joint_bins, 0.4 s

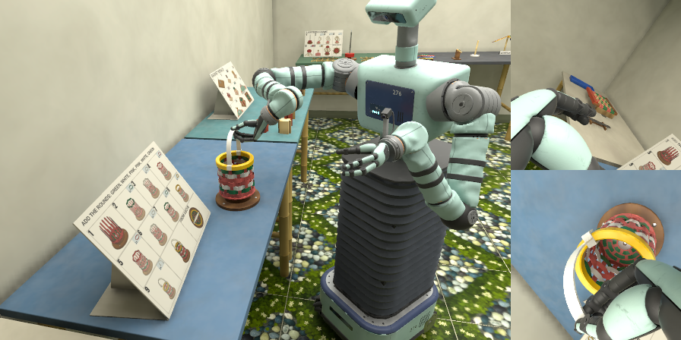R joints 85 51 -69 111 95 -140 -22, 561 -220 254, 81 -59 -3, -5 0 -100, 0, tips 14 30 105, 17 40 104, 4 40 104. L joints 22 18 -5 142 18 -86 130, 501 201 295, 80 -58 -14, -58 -81 -3, 81, tips 13 10 103, 18 -89 104, 3 -89 105. Torso joints 234. Base. Camera 1033 701 641, -45 -77 -46, -85 53 -5

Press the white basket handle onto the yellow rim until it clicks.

128 128 128 127 128 129 126 0 129 128 128 128 129 129 129 127 128 128 128 128 127 128 128 128 255 128 128 128 128 128 128 128 128 128 128 128 128 128
